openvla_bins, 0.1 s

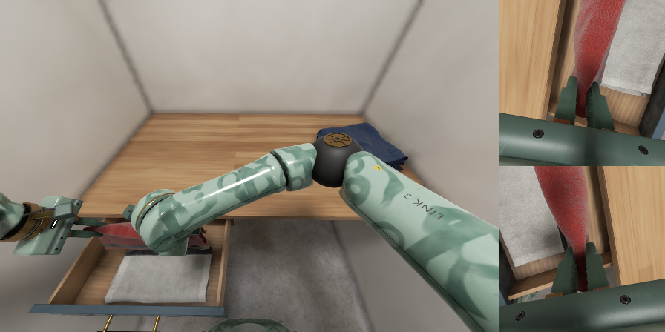R -171 170 441, -20 42 88, 1 -90 43, 12. L -395 166 434, 21 44 87, -1 90 -44, 13. Base. Head 0 46. Camera 1325, 0 -70 -72

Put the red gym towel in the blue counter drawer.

128 129 130 128 128 128 19 128 129 130 128 128 128 21 128 128 128 128 128
